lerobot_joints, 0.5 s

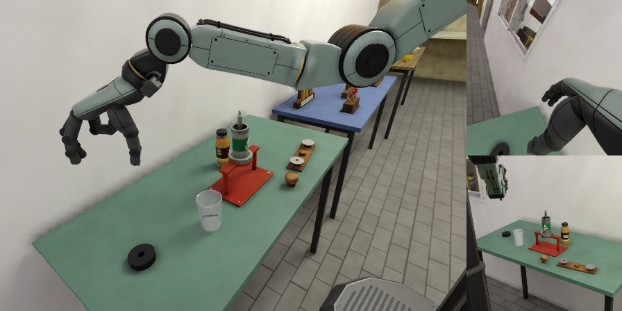R joints -51 48 56 -3 -58 5, 589 653 1144, 10 12 -99, 67 73 16, 90, tips 20 2 149, 31 111 150, 8 111 150, -13 48 80. Torso joints 830. Camera 94 780 1401, 61 -60 -52, -71 -70 -3
{"j1.pos": -51.3, "j2.pos": 48.5, "j3.pos": 55.8, "j4.pos": -2.8, "j5.pos": -58.3, "j6.pos": 4.6, "grip.pos": 79, "thumb_x.pos": 19.5, "thumb_y.pos": 1.6, "thumb_z.pos": 149.1, "index_x.pos": 31.1, "index_y.pos": 111.2, "index_z.pos": 150.2, "middle_x.pos": 8.2, "middle_y.pos": 111.0, "middle_z.pos": 149.9, "ring_x.pos": -13.4, "ring_y.pos": 48.5, "ring_z.pos": 79.8, "t1.pos": 829.8}

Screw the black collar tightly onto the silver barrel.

{"j1.pos": -51.3, "j2.pos": 48.5, "j3.pos": 55.5, "j4.pos": -2.8, "j5.pos": -58.1, "j6.pos": 4.6, "grip.pos": 79, "thumb_x.pos": 19.6, "thumb_y.pos": 1.3, "thumb_z.pos": 149.1, "index_x.pos": 31.2, "index_y.pos": 111.4, "index_z.pos": 150.1, "middle_x.pos": 8.1, "middle_y.pos": 110.7, "middle_z.pos": 149.9, "ring_x.pos": -13.4, "ring_y.pos": 48.5, "ring_z.pos": 79.9, "t1.pos": 779.3}
